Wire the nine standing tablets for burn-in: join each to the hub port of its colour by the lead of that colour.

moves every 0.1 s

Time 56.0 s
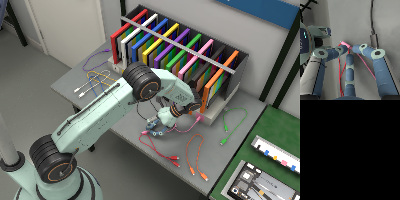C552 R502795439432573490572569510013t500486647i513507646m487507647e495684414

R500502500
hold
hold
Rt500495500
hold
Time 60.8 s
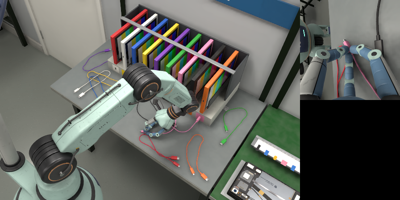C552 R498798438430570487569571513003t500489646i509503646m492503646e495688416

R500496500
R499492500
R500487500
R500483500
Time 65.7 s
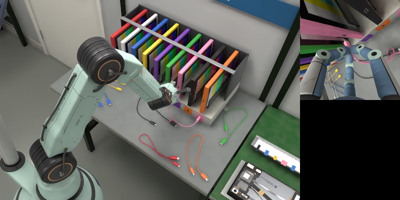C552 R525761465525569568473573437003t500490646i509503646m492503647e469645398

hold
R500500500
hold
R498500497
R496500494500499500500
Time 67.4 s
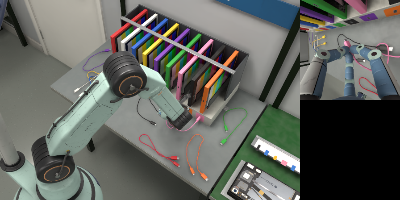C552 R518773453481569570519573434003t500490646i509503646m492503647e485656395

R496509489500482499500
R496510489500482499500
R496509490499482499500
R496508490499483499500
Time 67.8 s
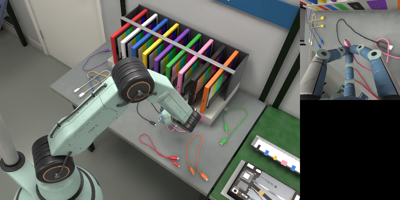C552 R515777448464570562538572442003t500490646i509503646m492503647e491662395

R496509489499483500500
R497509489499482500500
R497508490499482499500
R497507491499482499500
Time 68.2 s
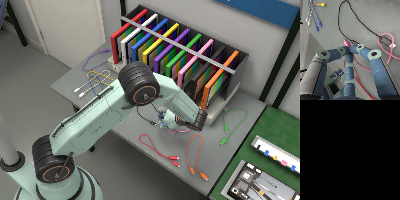C552 R513780443449571550553571453003t500490646i509503646m492503647e495667396

R497507491498483499500
R497508490498483499500
R497508490498482500500
R498508491498482500500
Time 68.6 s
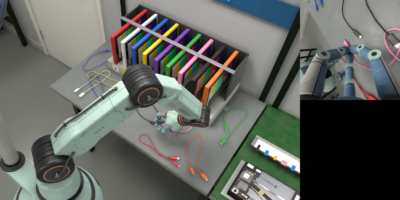C552 R512784439439572533564569467003t500490646i509503646m492503647e497672399

R498507491499482500500
R497507491499483500500
R498506493498486500500
R499506494498488500500
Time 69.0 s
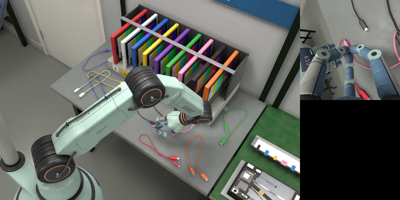C552 R511787434433572516570569482003t500490646i509503646m492503647e499677402

R506512494499489500500
R512519493500489500500
R515519495501492499500
R515515497502494499500
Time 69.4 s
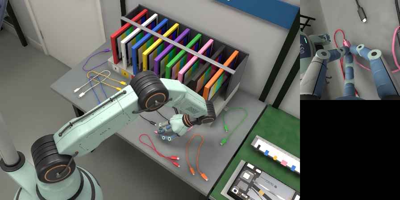C552 R515793432431573505572569493003t500490646i509503646m492503647e502686404

R514512499502496499500
R511509500502498499500
R506505500501499499500
hold
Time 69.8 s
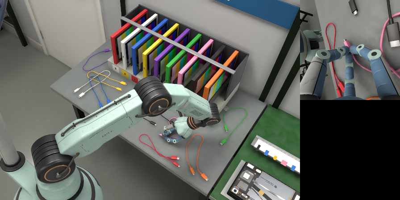C552 R520797431432573504573568498003t500490646i509503646m492503647e504691404

hold
hold
hold
Rt500502498i493498497m506498496
R501500500t500496500i501503499m499502499
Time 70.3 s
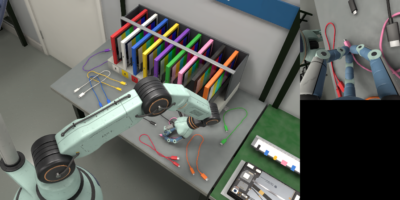C552 R520797431432573504573568498003t500490645i509503646m491503647e504691404

Rt500488501i509507500m490507500
R500501500t500486501i512509500m488509500
Ri511507501m488508500
Ri506504501m494504500
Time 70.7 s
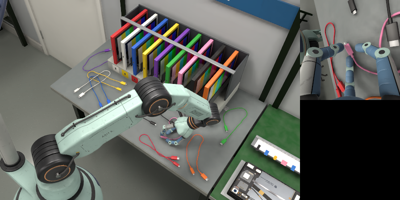C552 R520797431432573504573568498028t500476646i519510646m481510645e504692404

Rm495504501
Ri503502501
R500500500i503503501m496504502
R500499500m496504502
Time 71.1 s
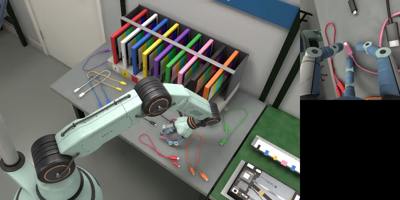C552 R520797431432573504573568498031t500476646i521511646m480511646e504691404

R500497500i503503501m496504502
R500495500
R500490500i500500501
R500485500i499499500m501499500
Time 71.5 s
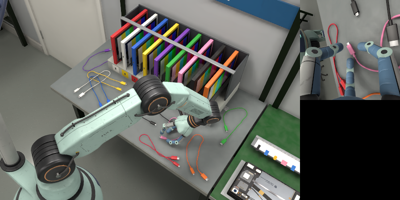C552 R520794431432573504573568498036t500476646i523513647m477514647e504689404

R500486500m502498499
R500492500i499499499
hold
hold
hold
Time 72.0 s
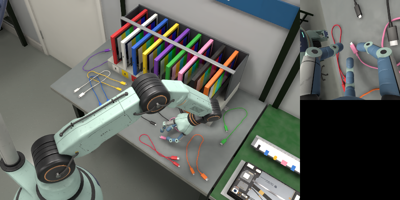C552 R520791431432573504573568498033t500476646i521512646m478512646e503687403

R500499501500503500500
R500496502501508501500
R500494503502513501500
R500493504502516500500
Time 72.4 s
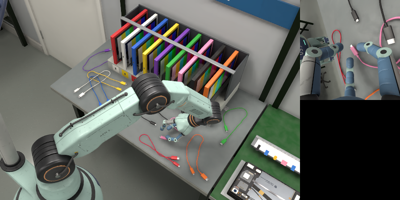C552 R520789433433573515572569489033t500476646i521512646m478512646e503685401

R500493505501518500500
R500495506501519500500
R501496506502519499500
R501497505502519499500
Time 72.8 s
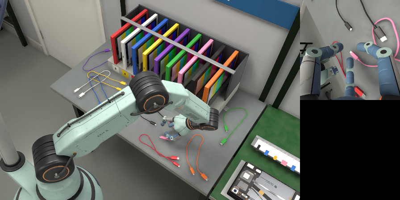C552 R520787436441573535567568470033t500476646i521512646m478512646e501678397

R500498505501519500500
R500499505500518500500
R500499505500518499500
R500499505500518499500
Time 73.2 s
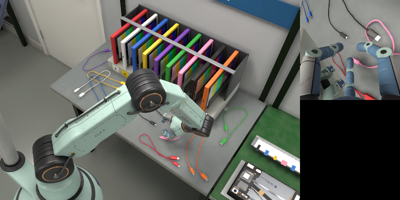C552 R520786438453573550556568453033t500476646i521512646m478512646e499672394

R499500505500519500500
R499501505500519500500
R500501505500518500500
R500501505499518500500
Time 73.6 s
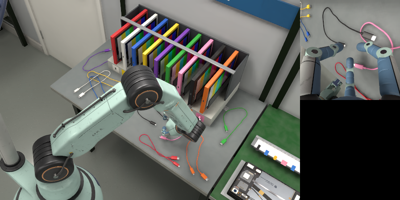C552 R521787441468573560541568439033t500476646i521512646m478512646e496667393

R500501505499518501500
R500500506500519501500
R500499507500518501500
R500498507499518501500
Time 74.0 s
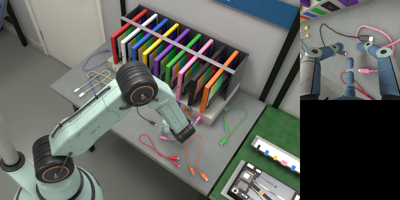C552 R521787444485574566521568429033t500476646i521512646m478512646e493663393

R501499507499518501500
R502499507500519502500
R502499507500518502500
R502498506500518502500
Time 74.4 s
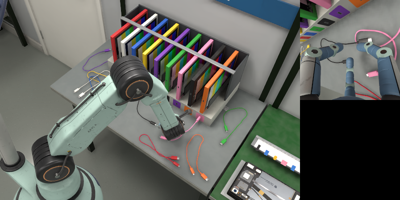C552 R522786447502574567499567426033t500476646i521512646m478512646e489660395

R503498506500519502500
R503499505500518503500
R503500504499518503500
R503499504499519503500
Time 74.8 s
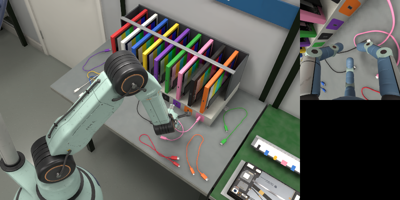C552 R524786449517575564476566429033t500476646i521512646m478512646e485658398

R502499503499518503500
R502500503498518504500
R501501502498518505500
R501500502498517505500
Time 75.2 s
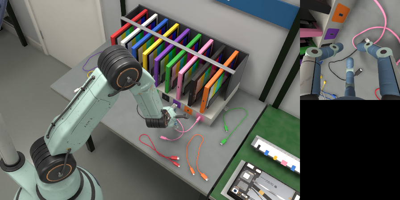C552 R525786449528578556453562437033t500476646i521512646m478512646e481656401

R501501501497517506500
R500501501497517507500
R500501502497517508500
R500500502496517508500
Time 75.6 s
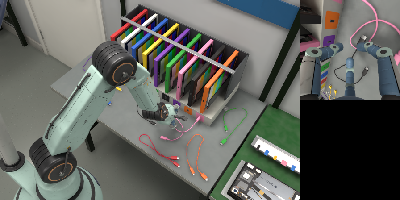C552 R525787449532584544432553449033t500476646i521512646m478512646e477654404

R501500501495516507500
R501499501495516507500
R502498501495517507500
R504497501495517506500
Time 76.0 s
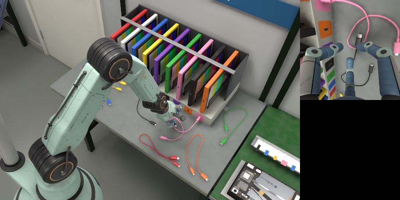C552 R526786449532590529416542465033t500476646i521512646m478512646e474653406

R504497501495517506500
R505496501495517505500
R506495500496517504500
R506495500496518503500
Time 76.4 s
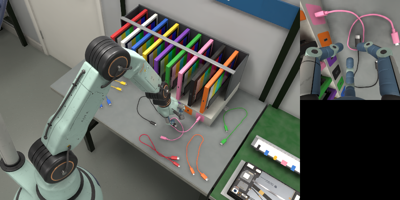C552 R528785449531594515407533486033t500476646i521512646m478512646e472653408

R504497500496518504500
R503498500497518504500
R502499500498517504500
R501499500498517505500
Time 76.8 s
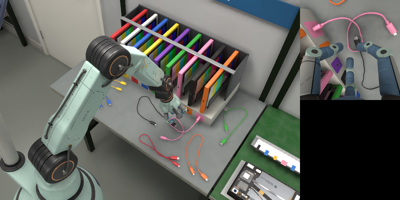C552 R529784449528596503404527510033t500476646i521512646m478512646e472655411

R500500501499518506500
R499502500500518506500
R499502500500517506500
R499502500501517507500
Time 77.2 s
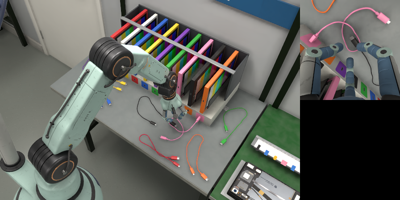C552 R529784449519598496408519535033t500476646i521512646m478512646e474657412

R499502500502517507500
R499502500502517508500
R500501501503516508500
R501501501504515508500
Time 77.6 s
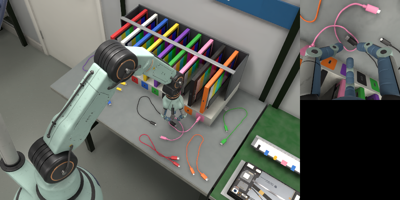C552 R528785449506600497419507558033t500476646i521512646m478512646e477660412

R502500501504512507500
R502501501503508505500
R501511500501504503500
R500520500
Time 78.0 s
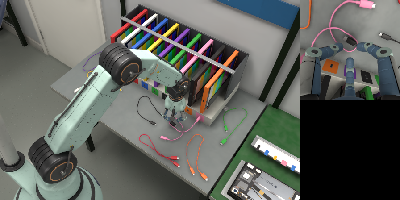C552 R528788449499600499425500566033t500476646i521512646m478512646e480662412

R500520500
R500514500
R500507500
R500502500
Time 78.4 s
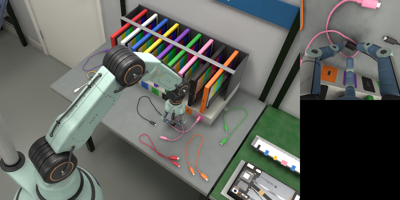C552 R528793449499600499425500566033t500476646i521512646m478512646e483666414

hold
hold
R500500500500501500500t500497500i502501500m498501500
R499501499500506500500
R498503499500511500500i502501500
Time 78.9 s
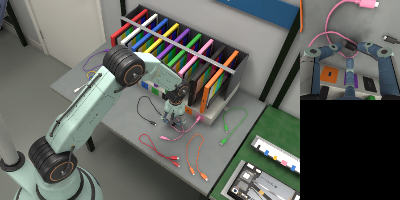C552 R528794449500600499429500571037t500473646i523513646m477513646e483666414

R498504498500514500500
R498504498500513500500
R499504499500508500500
R500505500
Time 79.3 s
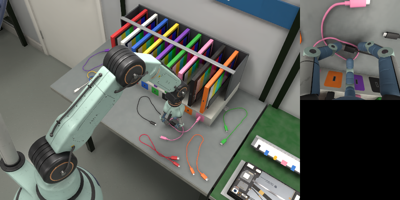C552 R527795448500600499441500580038t500473646i523513646m477513647e483667414

R500506500
R500506500
R500504500
R500503500
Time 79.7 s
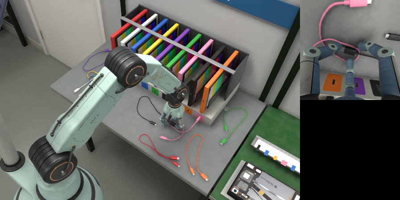C552 R527798448500600499441500580038t500473646i523513646m477513647e484668414

R500502500
R500502500
R500503500
R500503500
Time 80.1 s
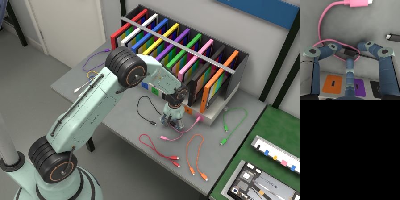C552 R527799448500600499441500580038t500472646i523513646m477513646e484669415

R500503500
R500500500
hold
hold
hold
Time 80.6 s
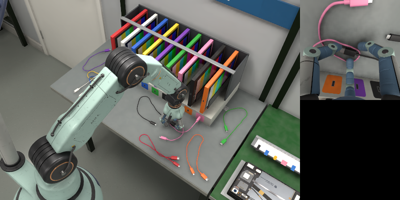C552 R527799448500600499441500580038t500472646i523513646m477513646e484669415

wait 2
Rt500504500i496498500m504498500
hold
Rt500504500i496498500m504498500
Rt500504500i496498500m504498500
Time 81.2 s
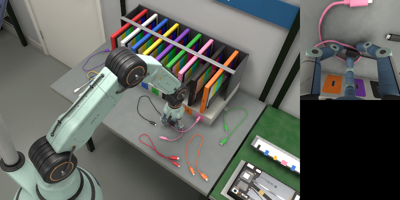C552 R527799448500600499440500580030t500476646i520511646m480511646e484669415

Rt500504500i496498500m504498500
Rt500505500i496498500m504498500
Rt500505500i496498500m504498500
Rt500499500i496497500m499500500
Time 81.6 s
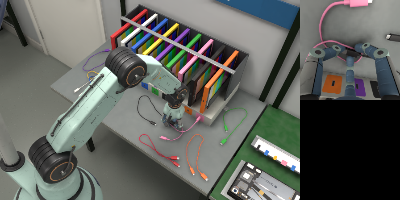C552 R527798448500600499441500580023t500480647i517510647m483510647e484669415

Ri495497500m499500500
Ri495497499
Ri494497500
Ri494497500
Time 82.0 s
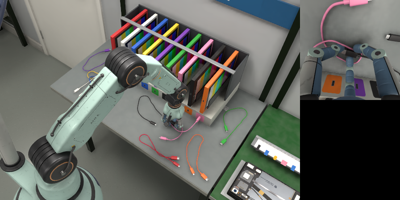C552 R527798448499600499441500580023t500478647i514508648m481510647e484669415

Ri494496499
Ri493496499
Ri492495499
hold
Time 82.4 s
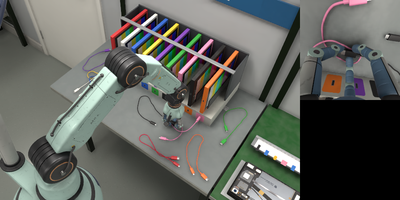C552 R527798448499600499441500580022t500478647i511507649m480510647e484669415

Ri491495498
Rt500503499i492495496m505498498
Rt500508497i486492492m512495495
Rt500513495i481489487m518491491
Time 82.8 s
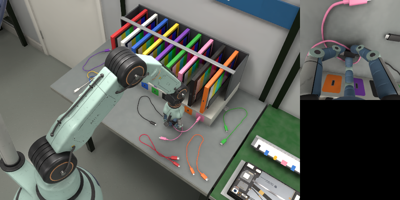C552 R527798449499600499441500580016t500482645i509504648m481508647e484669415

Rt500512495i480489486m520492491
Rm519492491
hold
R500502499
hold
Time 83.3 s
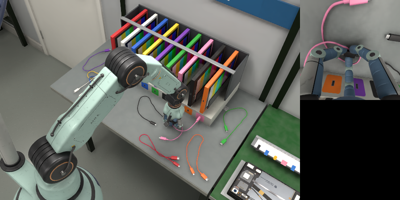C552 R527798448499600499441500580013t500484645i508502647m481507646e484669415

hold
R501497500
R500492500
R495486504500499500500
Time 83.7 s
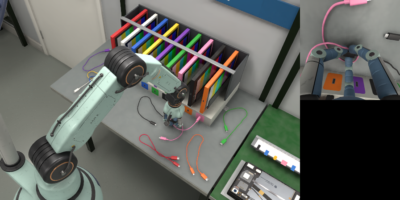C552 R527796449499600499440500580012t500486644i508500647m481507646e483668414

R489482508500498500500
R484484512500497500500
R480488516500496500500
R477492518500495500500
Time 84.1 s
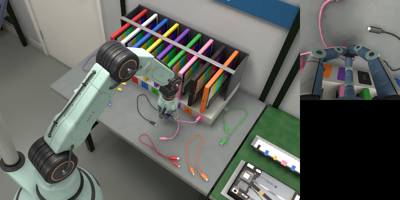C552 R520790454500600499436500577012t500485644i508500646m482507646e478663415

R474495520500495500500
R472500520500495500500t500509496
R470503520500496501500
R472506520500496500500i482499491
